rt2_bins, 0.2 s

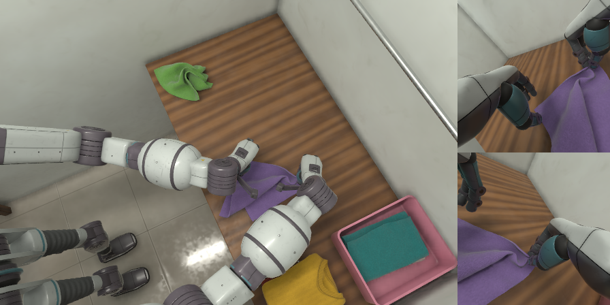R 884 -98 47, -2 -1 -100, 69 72 -2, 0, tips 20 48 154, 30 64 155, 6 65 155. L 727 26 74, 6 5 -100, -78 -62 -7, 48, tips 20 -23 153, 30 -92 155, 5 -90 155. Base. Camera 529 -256 1148, 14 30 -94, 90 -43 0

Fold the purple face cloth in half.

0 131 128 123 125 131 128 254 128 128 128 128 128 128 128 128 128 129 128 127 126 129 130 145 128 128 128 128 128 128 128 127 128 128 128 128
